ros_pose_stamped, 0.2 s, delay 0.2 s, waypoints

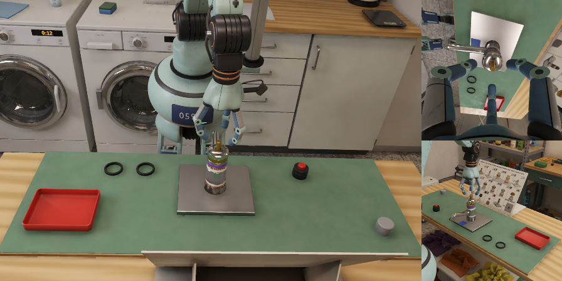R 433 67 207, -1 0 -100, 95 -31 0, 60, tips 0 -38 147, 33 19 146, -33 19 146. Base. Camera 1176 -7 764, -79 5 -62, 3 100 5
pose: {position: {x: 0.4331, y: 0.0670, z: 0.2074}, orientation: {x: -0.810, y: -0.587, z: 0.004, w: 0.000}}
gripper: {position: 0.0601}
thumb: {thumb_x: 0.0000, thumb_y: -0.0383, thumb_z: 0.1465}
index: {index_x: 0.0327, index_y: 0.0191, index_z: 0.1464}
middle: {middle_x: -0.0327, middle_y: 0.0194, middle_z: 0.1465}
base: {forward: 0.0000, left: 0.0000, turn_left: 0.000}

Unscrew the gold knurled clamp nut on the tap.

pose: {position: {x: 0.4370, y: 0.0677, z: 0.1745}, orientation: {x: -0.820, y: -0.572, z: 0.004, w: 0.000}}
gripper: {position: 0.0604}
thumb: {thumb_x: 0.0000, thumb_y: -0.0389, thumb_z: 0.1465}
index: {index_x: 0.0335, index_y: 0.0194, index_z: 0.1463}
middle: {middle_x: -0.0328, middle_y: 0.0195, middle_z: 0.1465}
base: {forward: 0.0002, left: 0.0005, turn_left: 0.000}
